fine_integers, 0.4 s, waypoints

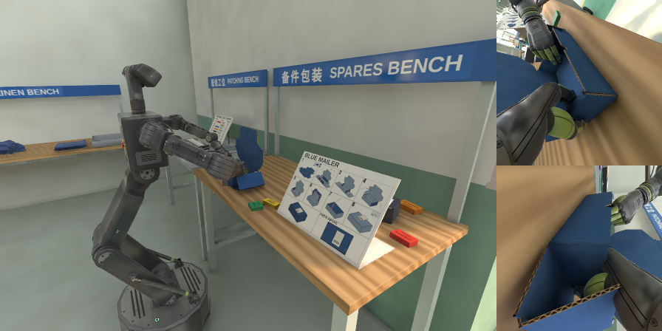R 524 -136 24, 70 0 -72, 5 100 5, 0, tips 14 39 123, 22 51 124, 5 52 124, -10 43 56, -22 42 51. L 513 117 41, 40 7 -91, 3 100 9, 10, tips 14 -38 124, 23 -64 125, 6 -63 124, -10 -43 55, -22 -42 50. Base. Camera -118 -1263 543, 47 83 -31, 86 -50 -3
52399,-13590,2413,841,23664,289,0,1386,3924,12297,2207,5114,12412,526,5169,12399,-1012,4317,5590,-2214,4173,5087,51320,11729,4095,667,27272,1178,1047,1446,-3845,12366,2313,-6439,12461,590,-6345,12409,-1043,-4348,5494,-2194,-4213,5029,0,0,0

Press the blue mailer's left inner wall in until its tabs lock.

52357,-13829,1755,829,23657,277,0,1880,6719,10900,2017,3987,11890,495,3768,11628,-1060,4248,5642,-2173,4178,5073,51351,11946,3540,429,27542,247,0,1945,-6963,10862,2112,-5039,11961,590,-5045,11809,-1042,-4341,5614,-2193,-4113,5130,6,3,0
